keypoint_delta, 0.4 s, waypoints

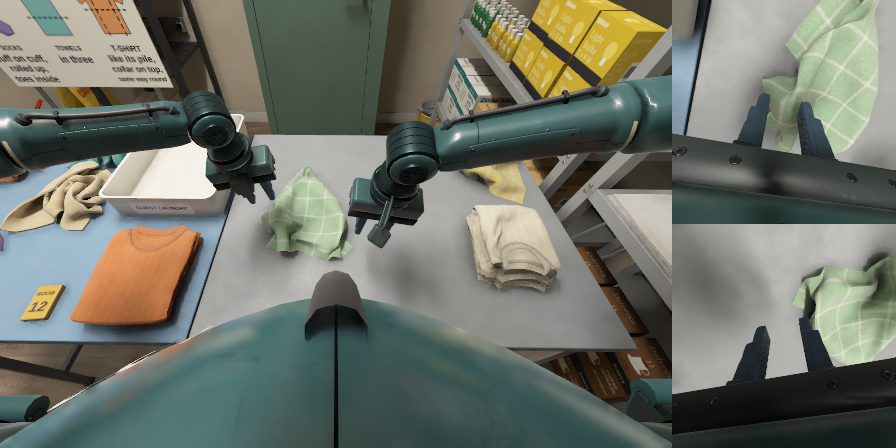R 65 421 310, -14 98 16, -99 -15 7, 33. L -158 422 398, 11 97 22, 98 -14 13, 31. Base. Head 0 53. Camera 1348, 0 79 61, 100 0 0

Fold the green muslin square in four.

R492516508492499498500500493 L487503475508500488509503483 B500500500
